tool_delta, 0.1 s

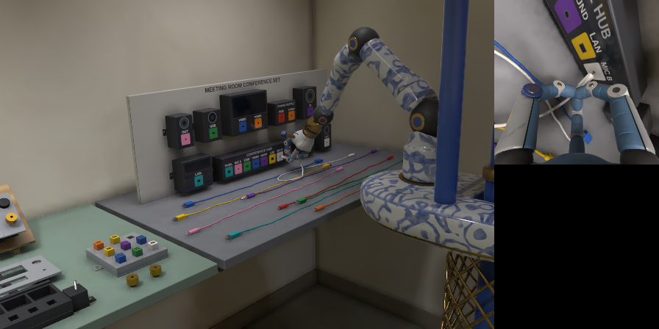R 143 481 1847, -47 74 48, 35 -34 87, 0, tips 0 -9 133, 4 2 131, -7 5 134. Base. Camera 526, -1 26 97, 100 5 0

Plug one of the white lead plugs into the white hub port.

R503501502t500512491i487493489m516490486 B500500500
